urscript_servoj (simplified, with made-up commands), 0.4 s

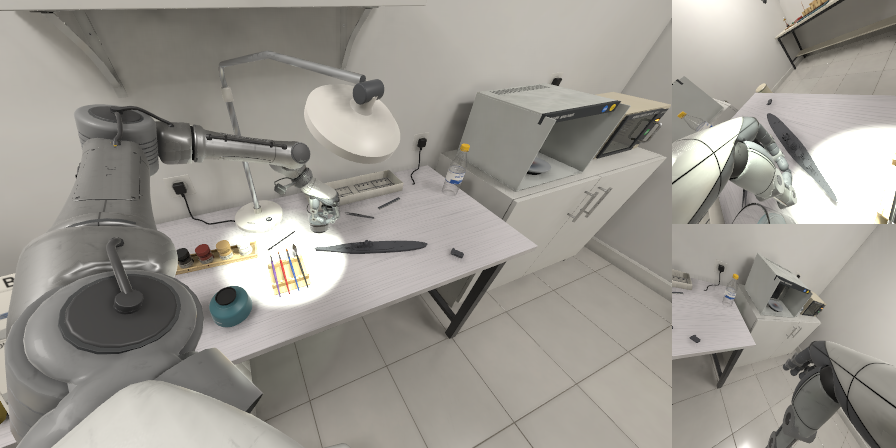R joints 54 68 -25 127 66 -98 58, 604 -303 356, 0 0 -100, 100 0 0, 104, tips 9 -10 133, 25 112 135, 7 113 135, -11 113 131. L joints 63 84 -78 98 123 -43 -52, 603 417 104, 0 0 -100, -46 89 0, 0, tips 18 -40 123, 19 -59 124, 7 -47 77, -11 -44 68. Torso joints 671. Base. Head 34 41. Camera 128 46 628, 62 43 -66, 57 -82 0
right: servoj([0.9402, 1.1844, -0.4299, 2.2186, 1.1489, -1.7160, 1.0176])
right: rq_move(0)
right: set_thumb([0.009, -0.010, 0.133])
right: set_index([0.025, 0.112, 0.135])
right: set_middle([0.007, 0.113, 0.135])
right: set_ring([-0.011, 0.113, 0.131])
left: servoj([1.1030, 1.4625, -1.3547, 1.7142, 2.1510, -0.7507, -0.9084])
left: rq_move(255)
left: set_thumb([0.018, -0.040, 0.123])
left: set_index([0.019, -0.059, 0.124])
left: set_middle([0.007, -0.047, 0.077])
left: set_ring([-0.011, -0.044, 0.068])
set_torso([0.671])
set_base([0.000, 0.000, 0.0000])
set_head([0.6014, 0.7199])

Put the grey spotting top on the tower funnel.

right: servoj([0.9418, 1.1860, -0.4283, 2.2255, 1.1506, -1.7199, 1.0229])
left: servoj([1.1009, 1.4684, -1.3534, 1.7192, 2.1537, -0.7478, -0.9115])
left: set_thumb([0.018, -0.042, 0.122])
left: set_index([0.020, -0.057, 0.123])
left: set_middle([0.007, -0.047, 0.076])
set_base([0.033, -0.026, -0.0220])
